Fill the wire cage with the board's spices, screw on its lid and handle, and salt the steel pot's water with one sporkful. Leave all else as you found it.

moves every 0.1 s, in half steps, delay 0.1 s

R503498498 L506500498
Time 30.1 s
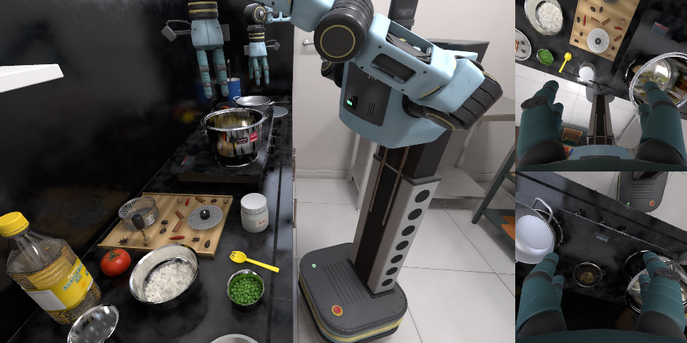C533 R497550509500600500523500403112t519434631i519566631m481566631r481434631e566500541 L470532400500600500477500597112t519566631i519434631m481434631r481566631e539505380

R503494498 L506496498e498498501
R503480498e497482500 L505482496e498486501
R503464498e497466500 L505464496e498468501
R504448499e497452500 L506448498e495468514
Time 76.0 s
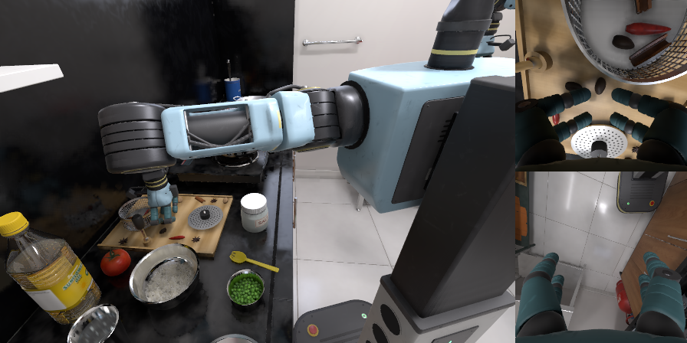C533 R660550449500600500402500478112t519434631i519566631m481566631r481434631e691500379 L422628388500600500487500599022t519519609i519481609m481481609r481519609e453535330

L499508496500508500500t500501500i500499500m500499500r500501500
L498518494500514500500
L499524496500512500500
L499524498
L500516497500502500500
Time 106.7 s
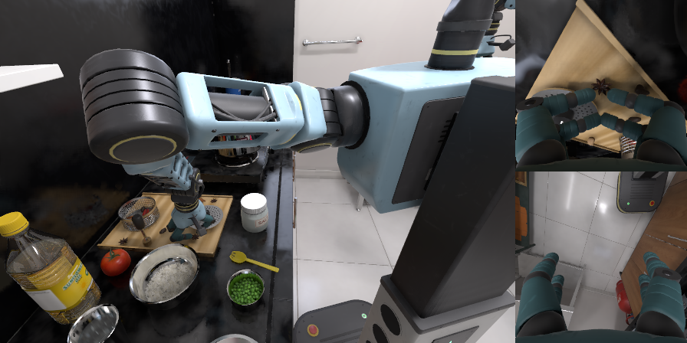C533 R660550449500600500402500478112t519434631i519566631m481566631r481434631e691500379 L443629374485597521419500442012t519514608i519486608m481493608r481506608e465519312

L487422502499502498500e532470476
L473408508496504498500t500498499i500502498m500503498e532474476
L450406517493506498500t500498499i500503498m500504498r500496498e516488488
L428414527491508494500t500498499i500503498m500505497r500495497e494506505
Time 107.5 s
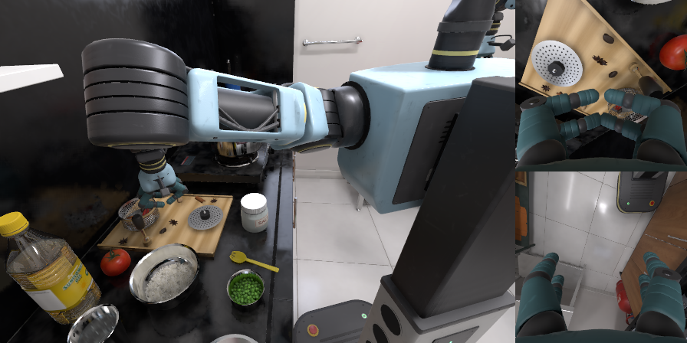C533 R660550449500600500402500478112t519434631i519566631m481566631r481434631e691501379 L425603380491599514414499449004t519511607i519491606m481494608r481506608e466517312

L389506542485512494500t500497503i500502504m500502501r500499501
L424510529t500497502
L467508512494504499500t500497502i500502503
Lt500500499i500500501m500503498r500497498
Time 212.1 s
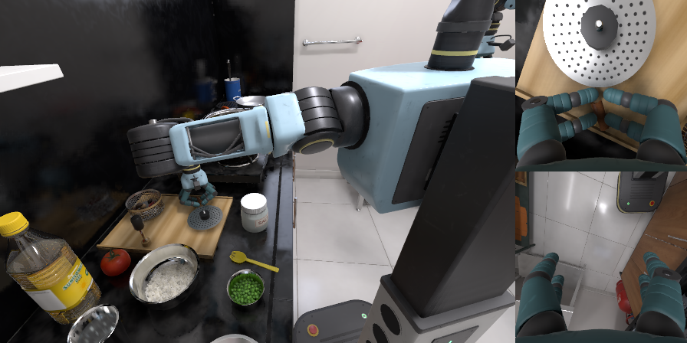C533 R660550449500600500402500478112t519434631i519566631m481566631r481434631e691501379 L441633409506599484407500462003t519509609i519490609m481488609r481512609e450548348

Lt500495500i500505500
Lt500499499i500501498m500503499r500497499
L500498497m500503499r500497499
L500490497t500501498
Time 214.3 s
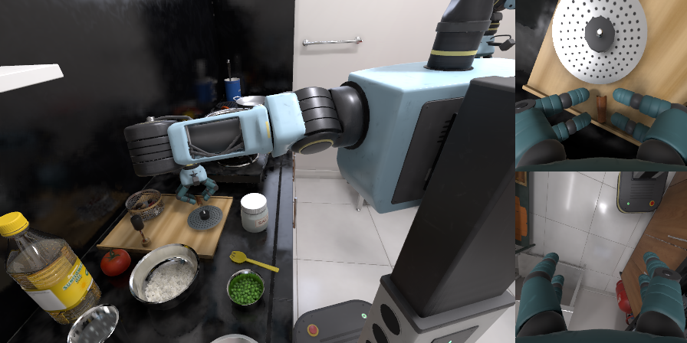C533 R660550449500600500402500478112t519434631i519566631m481566631r481434631e691501379 L442629409507599484407500462026t519521609i519479609m481479609r481521609e450547347

L503512490486496495500
L503520490486496495500
L501522494
L500516497
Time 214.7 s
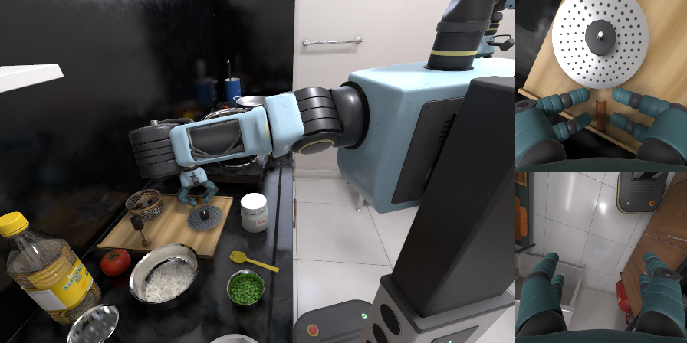C533 R660550449500600500402500478112t519434631i519566631m481566631r481434631e691501379 L442631407510597478408500460024t519520609i519480609m481480609r481520609e450549349

hold
hold
L500504497m500499501r500501501
Lt500495500i500505500m500504501r500496501
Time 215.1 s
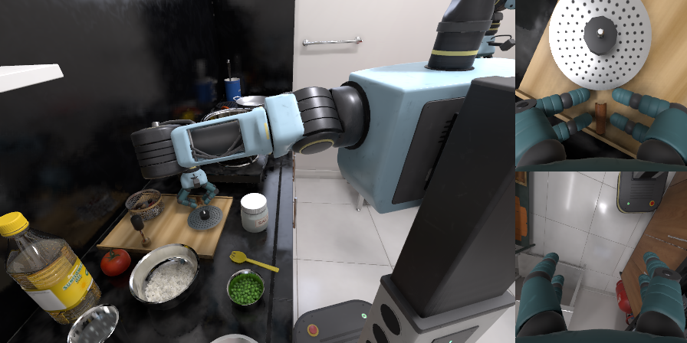C533 R660550449500600500402500478112t519434631i519566631m481566631r481434631e691501379 L442633407510597478408500460024t519520609i519480609m481481608r481520608e451550350

hold
Lt500495500i500505500m500504501r500496501
Lt500495500i500505500m500504501r500496501
Lt500495500i500505500m500504501r500496501
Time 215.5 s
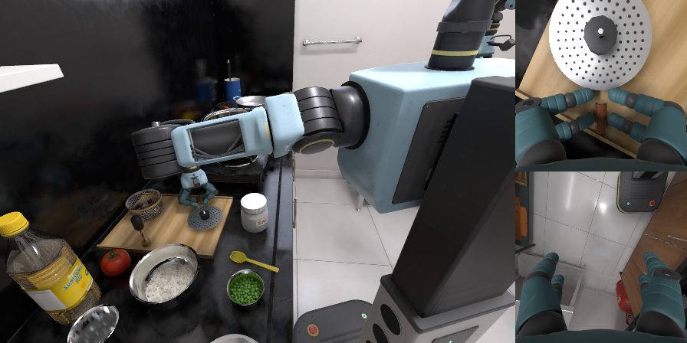C533 R660550449500600500402500478112t519434631i519566631m481566631r481434631e691501379 L442633407509597478408500460014t519515609i519485609m481485608r481516608e451550350

Lt500495500i500505500m500504501r500496501
Lt500495500i500505500m500504501r500496501
Lt500495500i500505500m500502501r500498501
Lt500495500i500505500m500499500r500501500
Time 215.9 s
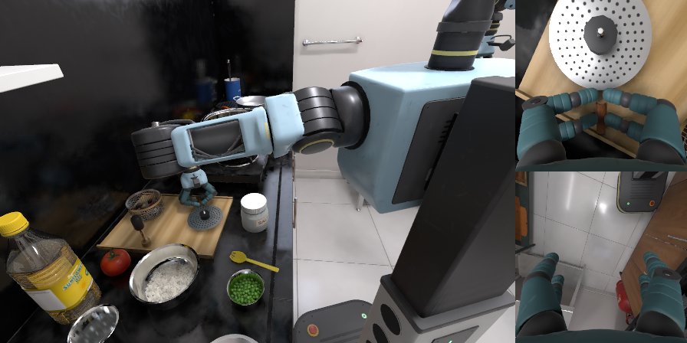C533 R660550449500600500402500478112t519434631i519566631m481566631r481434631e691501379 L442633407509597478408500460002t519508609i519490609m481488609r481512609e451550350

Li500505500m500499500r500501500
L500500497t500500499i500501499m500502499r500498499
L500490497i500501498
L500484497
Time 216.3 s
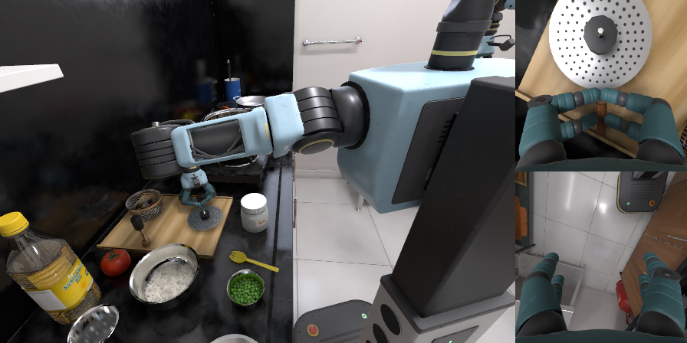C533 R660550449500600500402500478112t519434631i519566631m481566631r481434631e691501379 L442633407510597478408500460000t519506609i519493609m481488608r481512608e451550350

L500478497t500499499
L502482499
hold
hold
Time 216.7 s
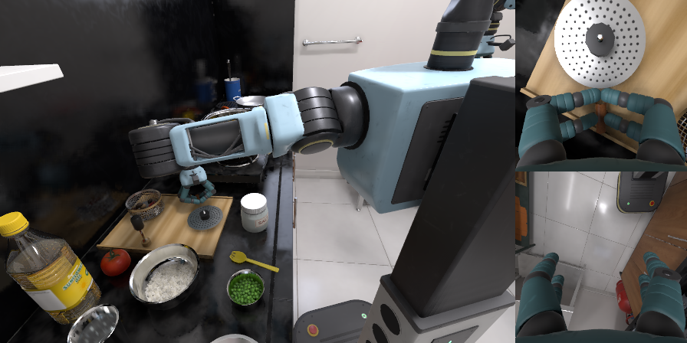C533 R660550449500600500402500478112t519434631i519566631m481566631r481434631e691501379 L442629407510597478408500460000t519506608i519493608m481489609r481512609e450549349

hold
L496476498500498500500
L489454498501494502500
L462438496505482504500
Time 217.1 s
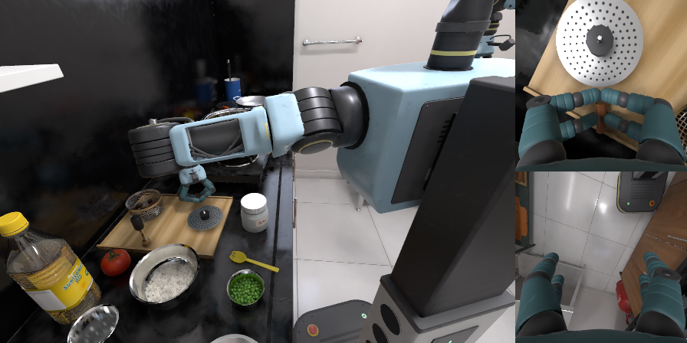C533 R660550449500600500402500478112t519434631i519566631m481566631r481434631e691501379 L441627407510597478409500459000t519506608i519493608m481489609r481512609e450548349

L434440495509468508500
L404456495513456510500
L386478495514448512500
L379494495515444514500
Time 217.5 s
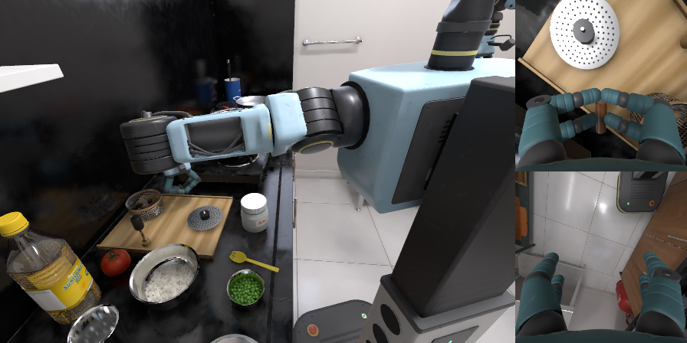C533 R660550449500600500402500478112t519434631i519566631m481566631r481434631e691501379 L428618407509599485419499441000t519506608i519493608m481489609r481512609e450544346

L379500495515444516500
L386506495515446516500
L396512495514452515500e502516529
L426526495508466511500e501516534
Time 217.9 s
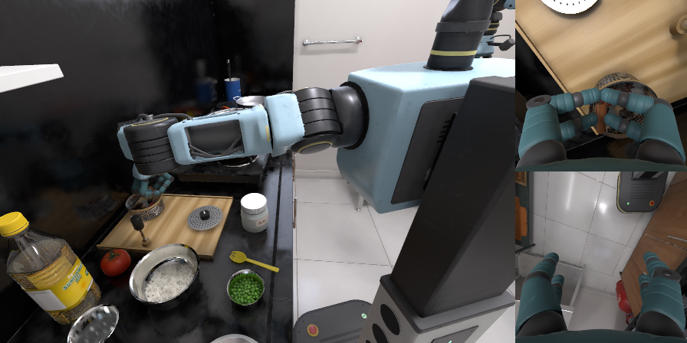C533 R660550449500600500402500478112t519434631i519566631m481566631r481434631e691501379 L406618406504600497445499417000t519506608i519493608m481489609r481512609e450546348

L459534498506480508500e500516527
L484528499t500502500i500498500m500500499r500499499
Lt500507501i500494501m500497500r500503500
Lt500510501i500491501m500495501r500505501
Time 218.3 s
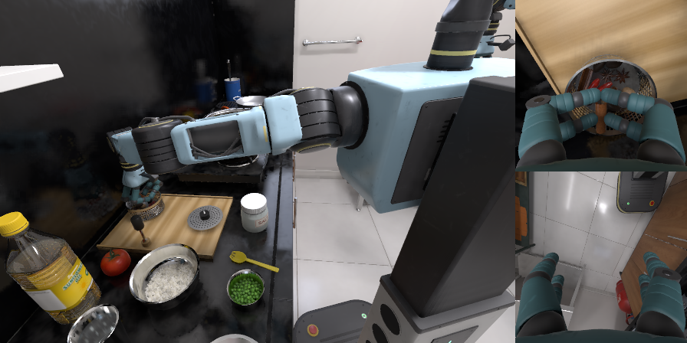C533 R660550449500600500402500478112t519434631i519566631m481566631r481434631e691501379 L398623406501600500455501410000t519507608i519492608m481488609r481512609e450549353

Li500492501m500495501r500505501
Lt500505500m500496500r500504500
Lm500498500r500502500
hold
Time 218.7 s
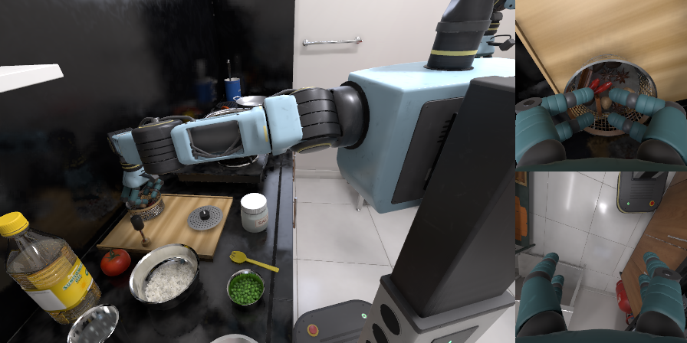C533 R660550449500600500402500478112t519434631i519566631m481566631r481434631e691501379 L398623406500600500455500411017t519517609i519484610m481483609r481517609e450549353

hold
hold
L500478497500492500500
L496460495500480500500
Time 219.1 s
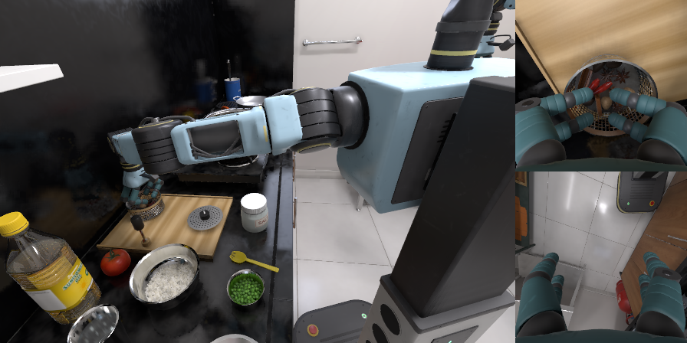C533 R660550449500600500402500478112t519434631i519566631m481566631r481434631e691501379 L398623406500600500456500410018t519517609i519483610m481483609r481517609e450549353

L490452493500454500500
L483454488500428500500
L482464486500412500500
L482472486500412500500
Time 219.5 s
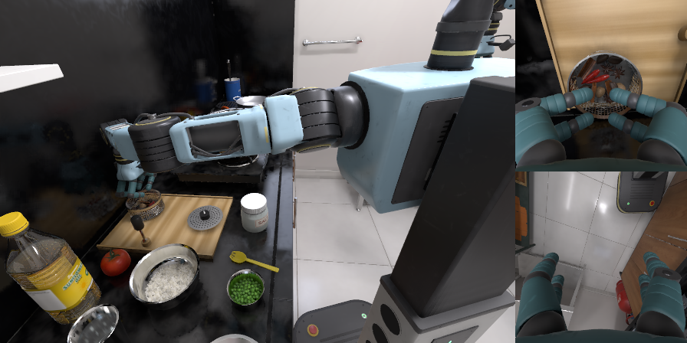C533 R660550449500600500402500478112t519434631i519566631m481566631r481434631e691501379 L396615405500600500487500401018t519517609i519483610m481483609r481517609e450547352

L484482489500428500500
L488486491500446500500
L495492494500468500500
hold
